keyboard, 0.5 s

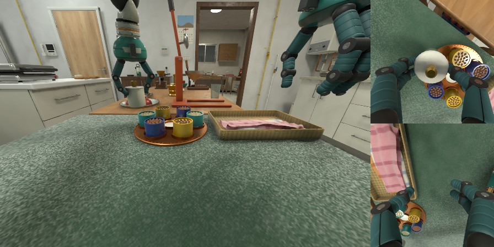R 217 15 234, 0 100 0, 1 0 -100, 71, tips 0 -45 145, 12 44 146, -12 44 147. L -168 52 433, -8 99 15, 87 -1 50, 49, tips 0 34 145, 12 -33 147, -12 -32 146. Base. Head 0 22. Camera 181, 0 38 93, 100 0 0

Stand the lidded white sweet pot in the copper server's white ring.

L> d66 s16 x15
